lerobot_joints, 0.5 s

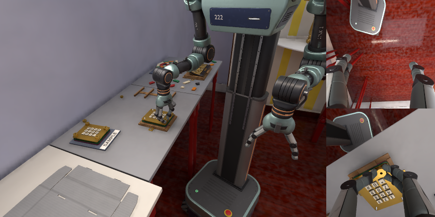R joints -21 -2 112 -2 -91 7, 299 -231 53, 0 0 -100, 99 -14 0, 10, tips 0 -15 145, 12 12 147, -12 13 146. L joints -28 5 128 4 -99 -75, 262 250 115, 0 0 -100, -21 98 0, 126, tips 0 75 145, 12 -74 147, -12 -74 147. Torso joints 924. Base. Camera 875 346 621, -60 -61 -53, -69 72 -6
{"right_j1.pos": -21.1, "right_j2.pos": -1.9, "right_j3.pos": 111.8, "right_j4.pos": -1.9, "right_j5.pos": -90.8, "right_j6.pos": 7.3, "right_grip.pos": 8, "right_thumb_x.pos": 0.0, "right_thumb_y.pos": -15.1, "right_thumb_z.pos": 145.4, "right_index_x.pos": 11.5, "right_index_y.pos": 11.7, "right_index_z.pos": 146.9, "right_middle_x.pos": -11.5, "right_middle_y.pos": 13.3, "right_middle_z.pos": 146.3, "left_j1.pos": -28.1, "left_j2.pos": 4.5, "left_j3.pos": 127.7, "left_j4.pos": 3.9, "left_j5.pos": -99.5, "left_j6.pos": -75.0, "left_grip.pos": 100, "left_thumb_x.pos": 0.0, "left_thumb_y.pos": 75.1, "left_thumb_z.pos": 145.4, "left_index_x.pos": 11.5, "left_index_y.pos": -74.1, "left_index_z.pos": 146.5, "left_middle_x.pos": -11.5, "left_middle_y.pos": -74.1, "left_middle_z.pos": 146.5, "t1.pos": 923.9, "forward.pos": 0.0, "left.pos": 0.0, "turn_left.pos": 0.0}

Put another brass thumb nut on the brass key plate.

{"right_j1.pos": -21.0, "right_j2.pos": -1.8, "right_j3.pos": 111.7, "right_j4.pos": -1.7, "right_j5.pos": -90.5, "right_j6.pos": 72.3, "right_grip.pos": 0, "right_thumb_x.pos": 0.0, "right_thumb_y.pos": -4.7, "right_thumb_z.pos": 141.0, "right_index_x.pos": 11.5, "right_index_y.pos": 3.2, "right_index_z.pos": 143.8, "right_middle_x.pos": -11.5, "right_middle_y.pos": 6.9, "right_middle_z.pos": 144.2, "left_j1.pos": -28.1, "left_j2.pos": 4.5, "left_j3.pos": 127.7, "left_j4.pos": 3.9, "left_j5.pos": -99.5, "left_j6.pos": -75.0, "left_grip.pos": 100, "left_thumb_x.pos": 0.0, "left_thumb_y.pos": 75.2, "left_thumb_z.pos": 145.4, "left_index_x.pos": 11.5, "left_index_y.pos": -74.1, "left_index_z.pos": 146.5, "left_middle_x.pos": -11.5, "left_middle_y.pos": -74.1, "left_middle_z.pos": 146.5, "t1.pos": 923.9, "forward.pos": 0.1, "left.pos": 0.0, "turn_left.pos": 0.0}
